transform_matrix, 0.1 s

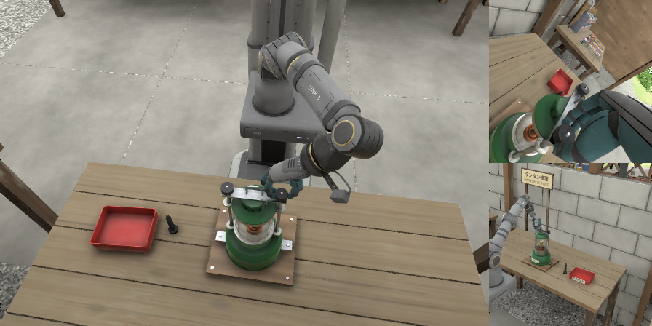R 550 56 289, 1 0 -100, -5 -100 0, 22, tips 10 21 104, 18 56 106, 3 56 105. Base. Camera 908 44 868, -59 -11 -80, -15 99 -2
matrix: 0.999 -0.054 0.005 0.550 -0.054 -0.999 -0.001 0.056 0.005 0.001 -1.000 0.289; gripper: 0.022; thumb: 0.010 0.021 0.104; index: 0.018 0.056 0.106; middle: 0.003 0.056 0.105
base: 0.000 0.000 0.000

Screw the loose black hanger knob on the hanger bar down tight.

matrix: 0.981 0.196 0.000 0.550 0.196 -0.981 -0.002 0.056 0.000 0.002 -1.000 0.288; gripper: 0.025; thumb: 0.010 0.019 0.104; index: 0.018 0.058 0.106; middle: 0.003 0.058 0.105
